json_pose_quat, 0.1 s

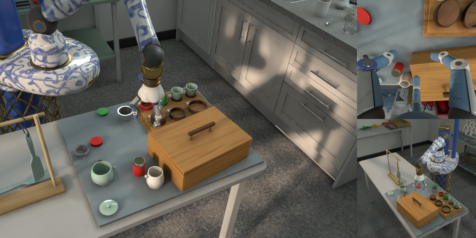R 540 -48 162, -1 -1 -100, 92 38 -2, 76, tips 0 -52 147, 37 21 147, -38 22 147. Base. Camera 997 -916 979, -28 71 -64, 91 42 6
{"arm": {"position": [0.540, -0.048, 0.162], "rotation": [0.002, -0.556, -0.831, 0.009], "gripper": 0.076, "thumb": [0.000, -0.052, 0.147], "index": [0.037, 0.021, 0.147], "middle": [-0.038, 0.022, 0.147]}, "base": [0.000, 0.000, 0.000]}

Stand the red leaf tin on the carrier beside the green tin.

{"arm": {"position": [0.547, -0.080, 0.164], "rotation": [0.000, -0.571, -0.821, 0.003], "gripper": 0.065, "thumb": [0.000, -0.043, 0.147], "index": [0.033, 0.019, 0.147], "middle": [-0.034, 0.019, 0.147]}}
